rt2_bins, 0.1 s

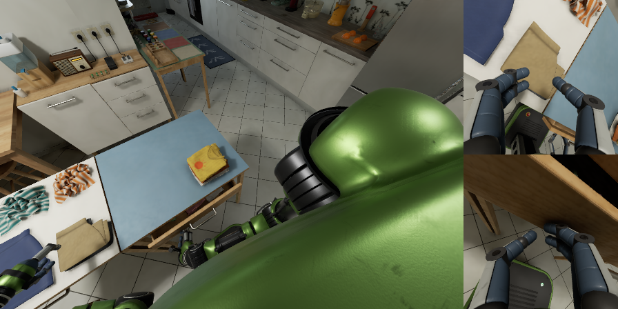R 287 130 723, 76 0 -65, 37 -82 44, 11, tips 0 -15 145, 12 13 146, -12 14 146. L 441 491 967, 53 -3 -85, 48 -82 32, 37, tips 0 28 145, 12 -26 147, -12 -26 146. Base. Camera 87 -38 1620, 43 -31 -85, -58 -82 0

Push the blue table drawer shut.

0 131 128 128 128 125 127 227 128 128 128 128 128 128 128 128 128 128 128 128 128 128 128 181 128 128 128 128 128 128 128 128 128 128 128 128
